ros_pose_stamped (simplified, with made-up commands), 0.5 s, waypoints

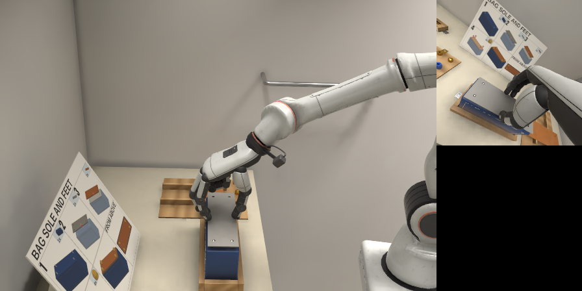R 562 6 146, 1 -1 -100, 99 15 1, 51, tips 21 30 177, 33 100 178, 9 104 178, -14 60 80, -31 59 72. Base. Camera 431 1058 862, 12 -89 -45, -99 -16 4
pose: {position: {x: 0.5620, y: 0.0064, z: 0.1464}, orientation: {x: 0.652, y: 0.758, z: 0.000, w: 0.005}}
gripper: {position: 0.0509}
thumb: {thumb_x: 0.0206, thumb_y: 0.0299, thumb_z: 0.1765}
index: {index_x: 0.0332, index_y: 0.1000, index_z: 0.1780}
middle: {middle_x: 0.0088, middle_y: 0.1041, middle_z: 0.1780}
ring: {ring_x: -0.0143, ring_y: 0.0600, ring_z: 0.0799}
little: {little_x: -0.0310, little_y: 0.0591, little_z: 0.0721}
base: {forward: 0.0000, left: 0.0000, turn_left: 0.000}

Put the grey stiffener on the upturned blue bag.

pose: {position: {x: 0.5625, y: 0.0062, z: 0.1445}, orientation: {x: 0.651, y: 0.759, z: 0.000, w: 0.004}}
gripper: {position: 0.0361}
thumb: {thumb_x: 0.0225, thumb_y: 0.0456, thumb_z: 0.1733}
index: {index_x: 0.0325, index_y: 0.0949, index_z: 0.1765}
middle: {middle_x: 0.0086, middle_y: 0.0964, middle_z: 0.1763}
ring: {ring_x: -0.0147, ring_y: 0.0603, ring_z: 0.0797}
little: {little_x: -0.0301, little_y: 0.0587, little_z: 0.0727}
base: {forward: -0.0002, left: 0.0000, turn_left: 0.000}
